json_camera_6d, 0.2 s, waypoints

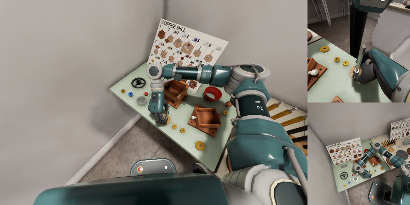R 60 69 517, 42 64 64, -42 76 -49, 36, tips 15 21 124, 24 72 126, 6 72 126, -10 40 66, -21 39 60. Base. Camera 517, 0 -54 -84
{"arm": {"position": [0.060, 0.069, 0.517], "rotation": [0.806, 0.064, -0.589, -0.419, 0.764, -0.490], "gripper": 0.036, "thumb": [0.015, 0.021, 0.124], "index": [0.024, 0.072, 0.126], "middle": [0.006, 0.072, 0.126], "ring": [-0.010, 0.040, 0.066], "little": [-0.021, 0.039, 0.060]}, "base": [0.000, 0.000, 0.000]}

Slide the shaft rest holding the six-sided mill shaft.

{"arm": {"position": [0.060, 0.080, 0.536], "rotation": [0.806, 0.064, -0.589, -0.419, 0.764, -0.490], "gripper": 0.036, "thumb": [0.015, 0.021, 0.124], "index": [0.024, 0.072, 0.126], "middle": [0.006, 0.071, 0.125], "ring": [-0.010, 0.041, 0.066], "little": [-0.021, 0.039, 0.060]}, "base": [0.000, 0.000, 0.000]}
